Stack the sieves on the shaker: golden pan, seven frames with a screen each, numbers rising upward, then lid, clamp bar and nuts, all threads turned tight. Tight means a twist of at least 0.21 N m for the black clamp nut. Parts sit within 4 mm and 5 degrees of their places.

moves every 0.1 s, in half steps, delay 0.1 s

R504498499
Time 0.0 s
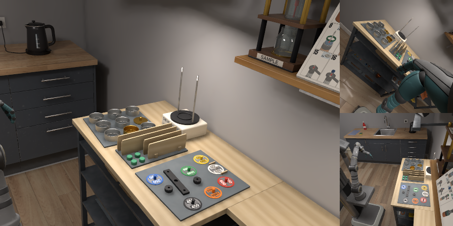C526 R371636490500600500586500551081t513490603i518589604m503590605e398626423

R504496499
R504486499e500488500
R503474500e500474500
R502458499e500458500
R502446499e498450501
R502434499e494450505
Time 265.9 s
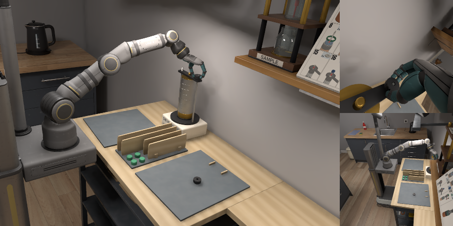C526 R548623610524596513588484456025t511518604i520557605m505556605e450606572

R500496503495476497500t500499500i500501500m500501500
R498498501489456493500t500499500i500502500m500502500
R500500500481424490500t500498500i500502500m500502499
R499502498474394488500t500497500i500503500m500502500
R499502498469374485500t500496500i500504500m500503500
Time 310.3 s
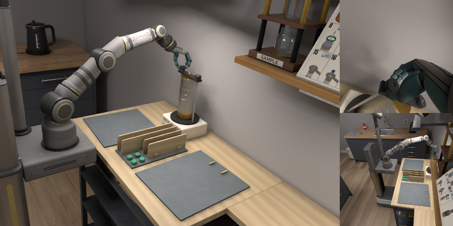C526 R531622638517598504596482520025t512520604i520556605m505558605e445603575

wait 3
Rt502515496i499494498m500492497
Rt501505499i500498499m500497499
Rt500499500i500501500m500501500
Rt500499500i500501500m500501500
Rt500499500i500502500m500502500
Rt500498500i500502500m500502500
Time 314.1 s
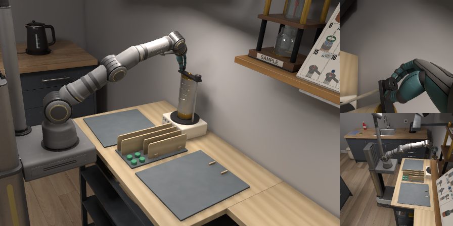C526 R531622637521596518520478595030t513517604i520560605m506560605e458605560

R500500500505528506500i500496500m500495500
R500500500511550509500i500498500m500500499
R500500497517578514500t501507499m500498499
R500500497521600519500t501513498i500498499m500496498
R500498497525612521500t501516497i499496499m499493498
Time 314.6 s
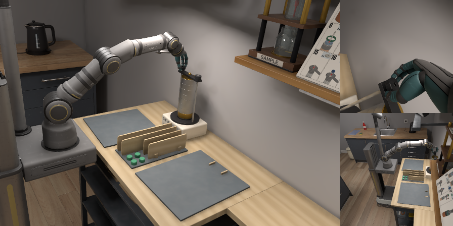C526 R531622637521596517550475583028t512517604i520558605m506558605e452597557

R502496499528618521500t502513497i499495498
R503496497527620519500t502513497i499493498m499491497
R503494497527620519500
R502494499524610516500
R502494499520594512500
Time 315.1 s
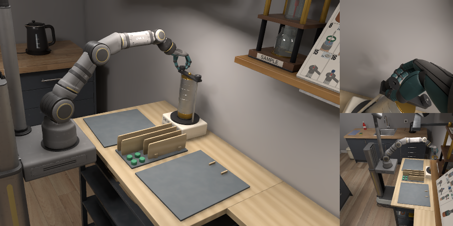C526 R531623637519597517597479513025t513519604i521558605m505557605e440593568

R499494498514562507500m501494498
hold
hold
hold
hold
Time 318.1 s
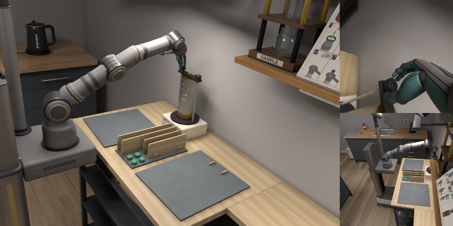C526 R530622637521596518519478596037t513514604i520564605m506564605e458605559

hold
hold
R502502499
hold
R502502499
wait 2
R502500499501502502500t500502500i500498500m500498500
R502500499501504502500t500505500i500496500m500495500
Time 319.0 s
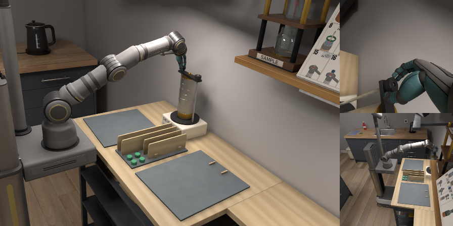C526 R531622637521596518519478596037t513514604i520564605m506564605e458605559

R502500499501506502500t500505500i500496500m500495500
R500498500501510502500t500505500i500496500m500495500
R500498500505528506500t500499500i500496500m500495500
R500498500511550509500i500496500m500499500
R500500500517578514500t500501500i500501500m500499500
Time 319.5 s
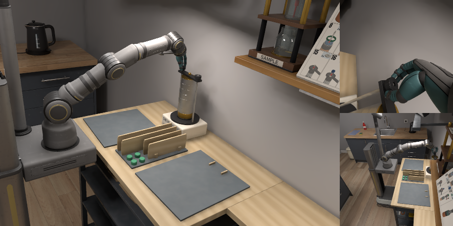C526 R531622637521596517529477593029t512517605i520558605m506558606e457602558

R499500498521598516500t501508499i500499500m500497499
R500500497524612519500t501514498i500497499m499494498
R500496497528618521500t502516496i499494498m499492497
R500494497528620521500t502514497
R502492499527618519500i499493499m500491497
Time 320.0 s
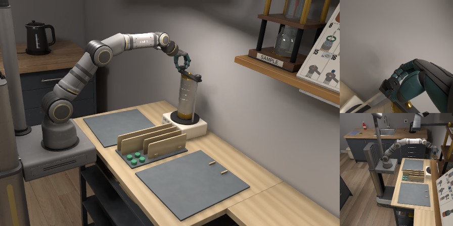C526 R531623637519597517585475546026t512520604i520558605m505558605e443591561

R502492499524610516500t502513497
R502492499519594513500
R499494498514562507500
hold
R497496497503512500500
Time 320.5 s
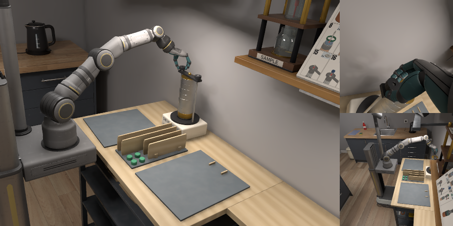C526 R531623637521596518596483480025t511518604i520556605m505556605e442602576

R499496498t503513497i499496498m500495498
R499496498t503511498i499497499m500496499
hold
hold
Rm500494498
hold
R499494498
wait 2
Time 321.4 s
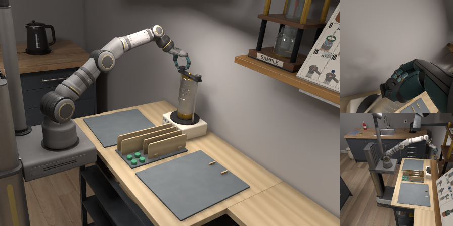C526 R531622637521596517596483477026t512519604i520558605m505557606e443604578

hold
R499496498500498500500t501505499i500498499m500497499
R499496498499494498500t499500500i500499500m500499500
R500496497496478495500t500499500i500501500m500501500
R500496497491458492500t500498500i500502500m500502500
R500498497484426487500t500498500i500503500m500502500
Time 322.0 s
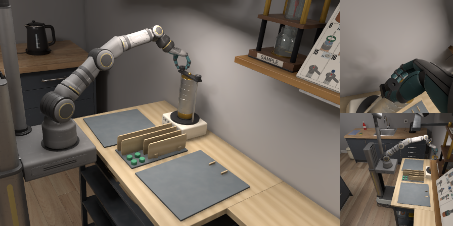C526 R531622637521596518597481484029t512517605i520559605m505559606e442602577

R500500497477398482500t500497500i500503500m500503500
R499502498475380479500t500497500i500504500m500505500
R499500498472372476500t501498500m500504499
R500498500472370476500t501500500
R503494500474372475500
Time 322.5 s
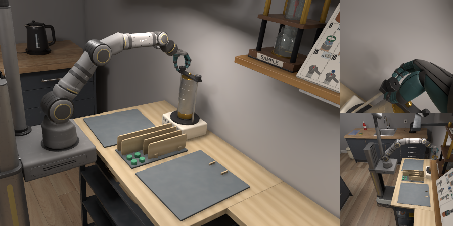C526 R530623637520597516578474557037t512514605i520563605m505564605e442591563

R503494497480388480500
R506494495486408483500
R505498493492442491500
hold
hold
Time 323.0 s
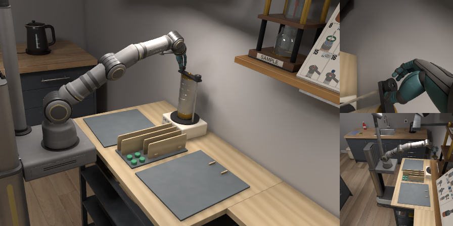C526 R531622638521596518521478595037t513514605i520564605m505564605e457603559

hold
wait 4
R500500500
R500502500
hold
hold
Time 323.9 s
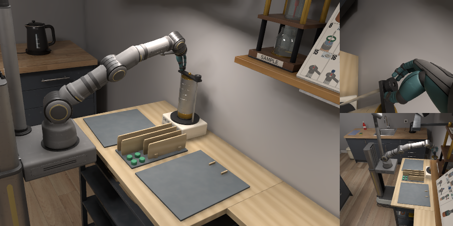C526 R531622637521596518519478596037t513514605i520564605m505564605e458605560

hold
R502498499500502500500t500504500i500497500m500498500
R502498499500504500500t500506500i500495500m500495500
R502498499501506502500i500495500
R502498499501510502500t500500499i500495500m500495500
R500498500505528506500t500499500i500495500m500495500
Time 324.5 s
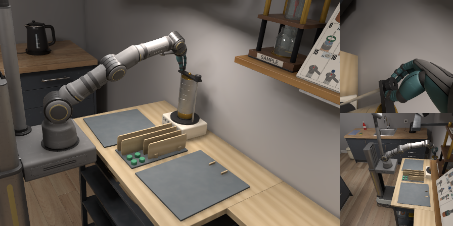C526 R531622637521596518521478595030t513517605i520559605m505560605e458604559

R500498500511550509500i500499500m500495500
R499500498517578514500i500501500m500495500
R500500497521598516500t501504499i499498499m500499499
R500500497524612519500t501510498i499495499m500497498
R502496496527618519500t501514497i499492498m500494497
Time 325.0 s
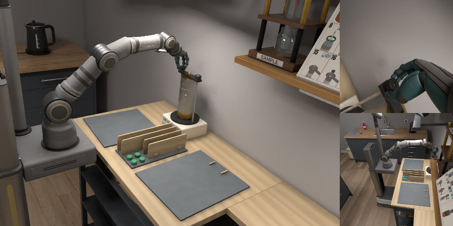C526 R531623638520596517563474573028t512516604i520557605m505557606e449594558

R502494496528620521500t502514497m500492497
R502492496527620519500i499492498
R500492497524610516500t502512498
R500492497519594513500t501510498i499493498m500494498
R499494498514562507500t501509499i499495499m500496499
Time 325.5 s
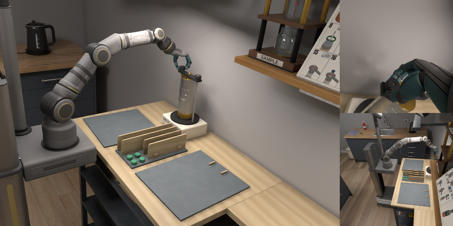C526 R531623637520596518598480498026t512517604i520556605m506556605e440596572

Ri499496499
Rt502511498
R497496497t503510498
hold
hold
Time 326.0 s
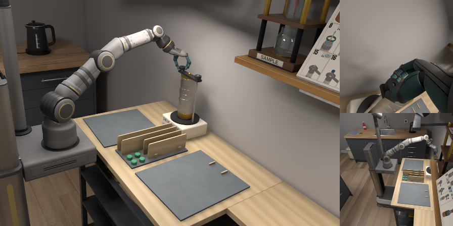C526 R531623637521596518596483478026t512518604i520556605m506557605e443604578

hold
Rt501504499i499497499m500498499
R499496498499494498500t499500500i500499500m500499500
R499496498495478497500t500499500i500501500m500501500
R499496498491458492500t500498500i500502500m500502500
R500498497484426487500t500498500i500502500m500502500
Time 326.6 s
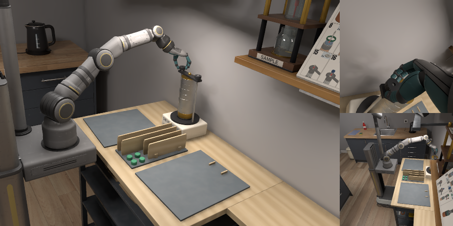C526 R531622637521596517597482484029t512516604i520557606m506558605e442602577

R500502497477398482500t500497500i500503500m500502500e498434418
R500502497475380479500i500506500m500505500
R500500500472372476500t500499500
R498496501474370475500
R501494502475372477500t501501500
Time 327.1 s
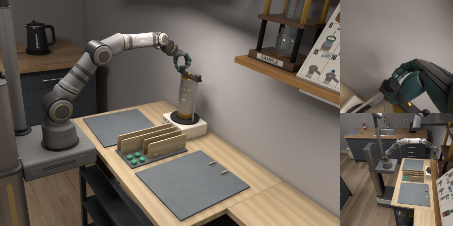C526 R531623637520597516578474558037t512514604i520564606m506564605e443591562

R503492497480388480500
R506494495484410484500
R505498493491442489500
hold
hold
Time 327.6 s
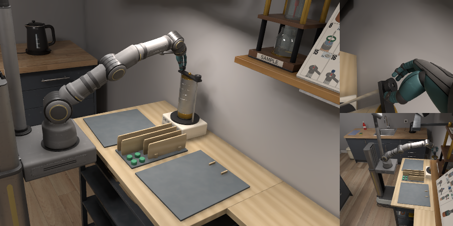C526 R531622638522596517521478595037t513514604i520564606m506564605e457604559

hold
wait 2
R499500498501502502500t500505500i500494500m500495500
R499500498501504502500
R499498498501506502500t500505500i500494500m500495500
R500498500501510502500t500499500i500494500m500495500
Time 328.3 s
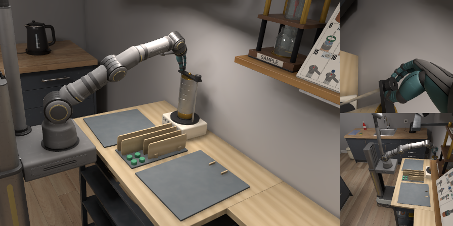C526 R531622637521596518520478596031t513517605i520560606m506561605e458605559

R500498500505528506500i499499500m500494500
R500498500511550509500t500503499i499498499m500499499
R500500497517578514500t501511498i499497499m500499499
R500500497523598518500t502515497i499495499m499497498
R500500497525612521500t503516497i499494499m499494498
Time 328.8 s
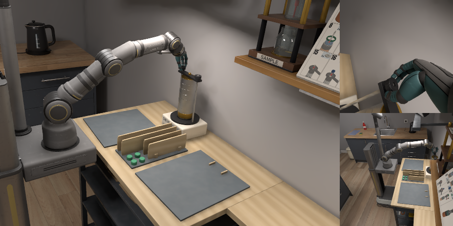C526 R531622637521596517544475586028t512517604i520557605m506558605e453597556

R502498499527618519500t503514497i499493498
R502496499527620519500i499492498
R502496499527620519500
R502494499524610516500
R501494502519594513500
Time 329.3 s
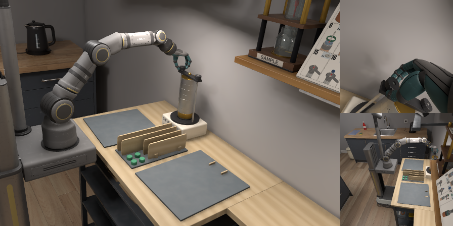C526 R531623637519597518595477522026t512519604i520558606m505558605e440593568

R500496500512562508500
hold
R499496498503512500500
Rt505515497m500496499
Rt504510498i500496499m500498499
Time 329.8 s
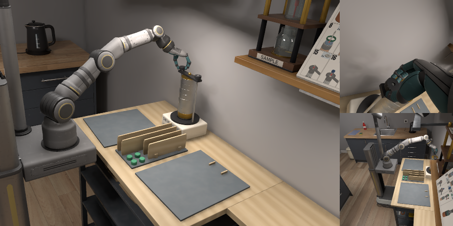C526 R531623637521596518596483478026t511518604i520557605m505556605e443604577

hold
Rt502505499i500498499m500499499
R500498500500498500500t499500500i499500500m500499500
R500498500499486498500t500499500i499500500m500501500
R500498500493470495500t500499500i500501500m500501500
R499498498487442490500t500498500i500502500m500502500
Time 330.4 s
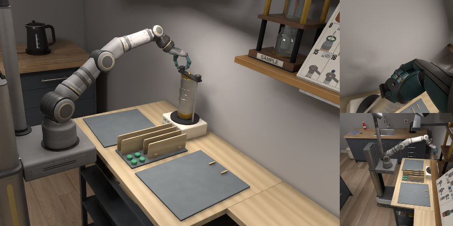C526 R531622637521596518596483479029t510517604i520558606m505558605e443603577

R500500497481410484500t500497500i500503500m500503500
R500502497476386481500t500496500i500504500m500504500
R500502497473374478500t500498500
R500500500472372476500t501500500i500503500m500503500
R501496502474370475500t502501500
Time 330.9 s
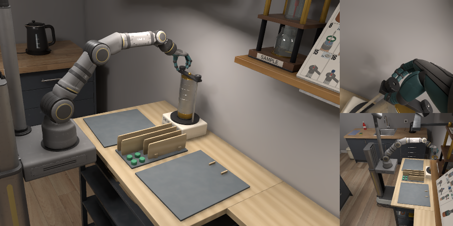C526 R531623637520597517588475541036t511513604i520562606m505562605e441592564

R503492500478380477500
R505492496483396480500
R505496493488426486500
R503500495494458492500
hold
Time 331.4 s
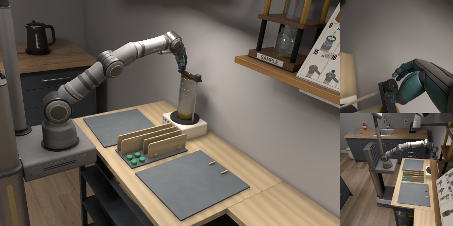C526 R531622638521596517526477594037t512514604i520564606m505564605e456602558

R500500497
hold
hold
R499500498501502502500t500503500i500496500m500498500
R499498498501504502500t500505500i500494500m500496500
R500498497501506502500t500505500m500496500
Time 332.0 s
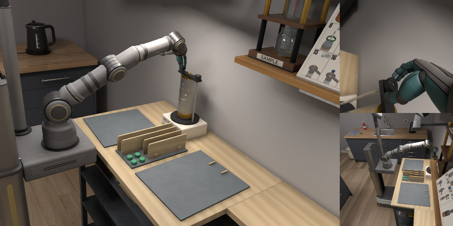C526 R531622637521596518519478596036t512515604i520563606m505564605e458605560

R502498499503510503500t500505500i500494500m500496500
R500498500505528506500t500499500i500494500m500496500
R500498500511550509500i500499499m500496500
R500500500516578513500m500496500
R500502497523600518500t501507499i500496499m500499499
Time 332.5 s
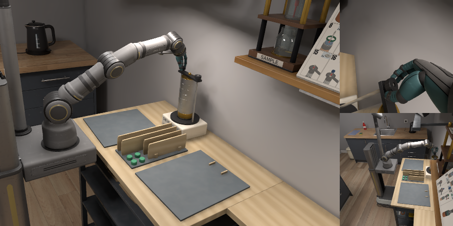C526 R531622638521596517533477591029t512516605i520557606m505558605e455600557

R502500496525614521500t501512498i499493499m500497498
R502496496528618521500t502516497i499490498m500495498
R502494496527620519500t502514497m500493498
R502494496527620519500
R502494496524610516500
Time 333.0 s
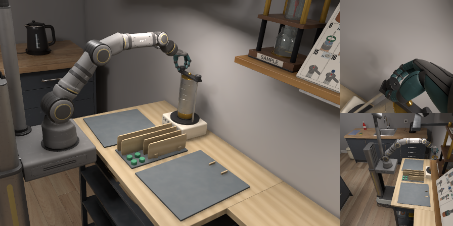C526 R531623637519597518589475538026t512519604i521557606m505558605e441592565

R500494497519594513500
R499494498512564508500
hold
hold
hold
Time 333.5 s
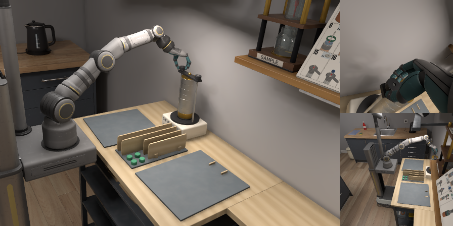C526 R531623637521596517596483478025t511518604i521556605m505556605e443605578

hold
Rt504514497m500496499
Rt502507499i499496499m500498499
R497496497502496499500t499500500i500499500m500499500
R500496497497486497500t500499500i500501500m500501500
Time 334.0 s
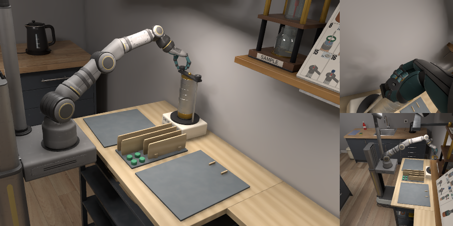C526 R531623637521596517596483477026t511518604i521556606m505557605e444606578

R500496497495470494500t500498500i500501500m500501500
R500498497487442490500t500498500i500502500m500502500
R500500497481410484500t500497500i500503500m500503500
R499502498476386481500t501496500i500507500m500505500
R499502498473372478500t501498500i499505499
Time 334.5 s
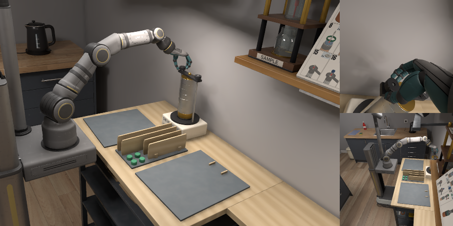C526 R531623637520596517596477514033t511515604i521560606m505560605e440596572

R500498500472368476500t501500500
R500496500472368474500i499501500
R503492500477378475500t501501500
R503492497483396480500
R503496495488426486500
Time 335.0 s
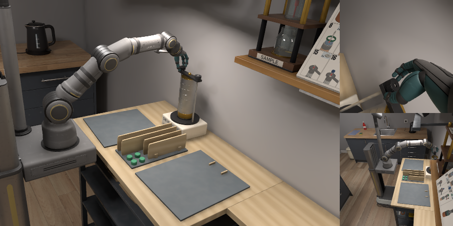C526 R530623638521596516543476587037t512514604i520564606m505564605e450595558

R503500495495458494500
hold
R500500497498494501500
hold
hold
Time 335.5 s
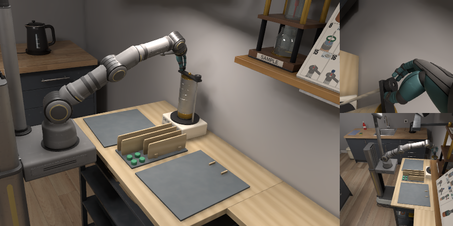C526 R531622637521596518518478596037t513514604i520564606m505564605e458605560

hold
R502498499500502500500t500503500i500496500m500498500
R502498499501504502500t500505500i500494500m500495500
R502498499503506500500t500505500i500494500
R500498500504510502500t500505500i500494500m500495500
R500498500507528505500t500499500m500496500
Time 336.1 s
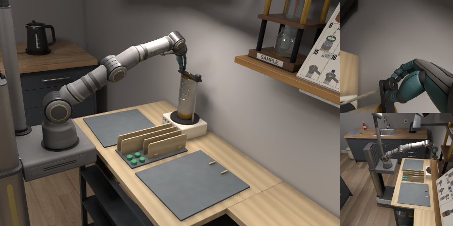C526 R531622637521596518520478596030t513517605i520559606m505560605e458605560

R500500500511550509500i500499499m500495500
R500500500516578516500t501505499i500497499m500499500
R500502497521600519500t502513498i499496499m500499499
R500500497525614521500t502517497i499493499m500496498
R502498496527620519500m500494498e430476554
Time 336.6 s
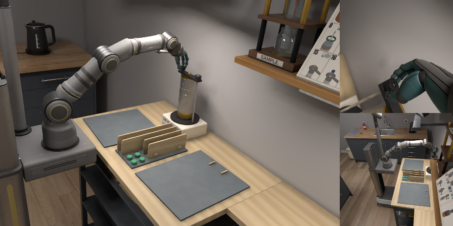C526 R531623638520597517556475579027t512517604i520556605m505558606e449594558

R503496497527622519500t503514497i499492498m500492497
R503494497527622519500
R502494499524612516500i499491498
R502494499522596513500
R499494498514562507500t502513497i498493498m500495499
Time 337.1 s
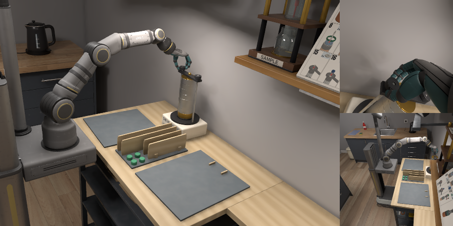C526 R531623637519597517598480505025t512519605i521557606m505557605e440596571

R499496498508532504500t503515497i498493498
hold
Rt503511498i499495499m500497499
hold
hold
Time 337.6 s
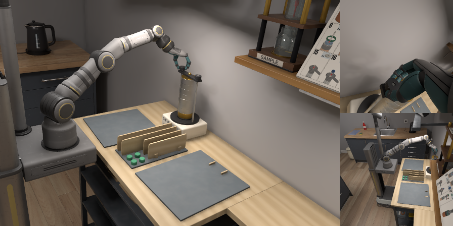C526 R531623637521596518596483477026t512519605i520557606m505558605e443604578

Rt503510498i499494498m500496499
hold
R500496497
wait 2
R499496498500498500500t501505499i499497499m500498499
R499496498499494498500t499500500i500501500m500501500
R500496497495478497500t500499500
R500496497491458492500t500498500i500501500m500502500
R500498497484426487500t500498500i500502500m500502500
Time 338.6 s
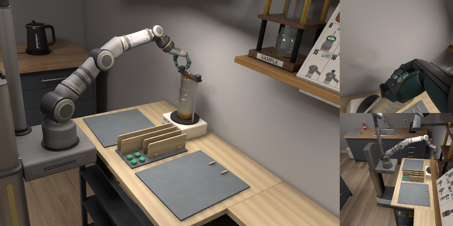C526 R531622637521596518597482484029t512517605i520558606m505559605e442603577

R499500498477398482500t500498500i500503500m500503500
R499502498473378478500t500496500i500506500m500504500
R500500500472370476500t500498500
R500498500474368475500
R503494500475370477500t500501500
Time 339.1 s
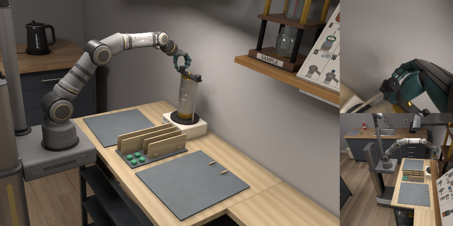C526 R530623637520597516578474558038t512514605i520564606m505563605e442591563

R503492497479386478500
R506492495486408483500
R505498493491442489500i500499500
hold
hold
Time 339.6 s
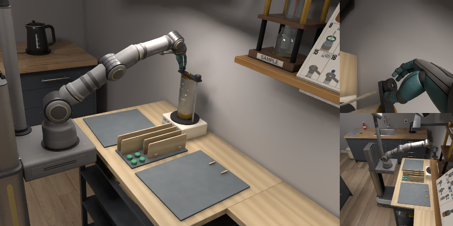C526 R531622638522596517520478595037t512514605i520564606m505564605e457604559

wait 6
R500500500
hold
hold
Rt500506500i500493500m500495500
R502500499501504502500
R502500499501506502500t500506500i500493500m500495500
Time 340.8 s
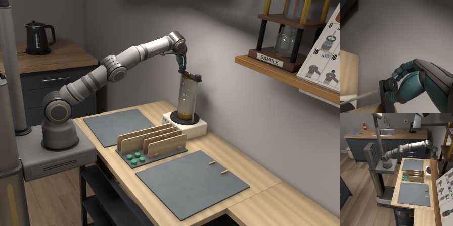C526 R531622637521596517518479596034t512516605i520562606m505563605e458606560

R500498500503510503500t500500499i500493499m500495500
R500500500507528505500i499498499m500495500
R500500500511550509500t501505499i499497499m500499500
R500500497517578514500t502512498i499496499m500499499
R500500497521600519500t502517497i499493498m500497498
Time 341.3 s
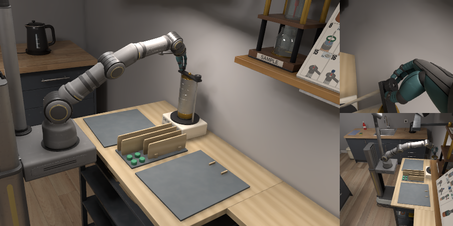C526 R531622638521596517532477592028t512516604i520556605m505557606e455600557

R500500497525614521500t503517497i499492498m500495498
R500498497528620521500i499491498m500494498
R502496499530622520500
R502496499527622519500t504514497
R503496500524612516500i498489497
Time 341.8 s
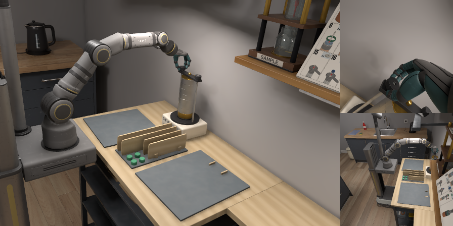C526 R531623637519597518589475538025t511520604i521558606m505558605e441591565

R501494502519594513500
R500496500514562507500
hold
R499496498503512500500i498492498
hold
